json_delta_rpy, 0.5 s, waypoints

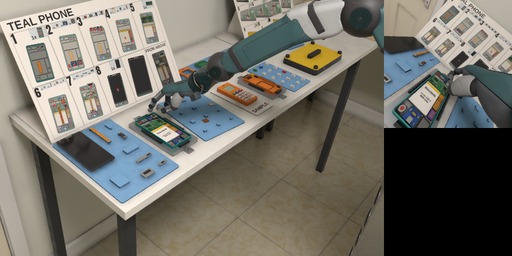R 86 -733 852, 10 -9 -99, -12 -99 8, 0, tips 33 78 95, 28 110 122, 6 41 64. Base. Camera 920 -237 1507, -73 -37 -58, -49 87 7

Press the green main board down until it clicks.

{"arm": {"position": {"x": -0.5, "y": 20.9, "z": -24.7}, "rotation": {"roll": -1.9, "pitch": 6.2, "yaw": 6.7}, "thumb": {"thumb_x": 0.2, "thumb_y": 0.5, "thumb_z": -0.1}, "index": {"index_x": -0.1, "index_y": 0.3, "index_z": 0.1}, "middle": {"middle_x": -0.3, "middle_y": -0.3, "middle_z": 0.7}}, "base": {"forward": -0.1, "left": 0.0, "turn_left": 0.1}}
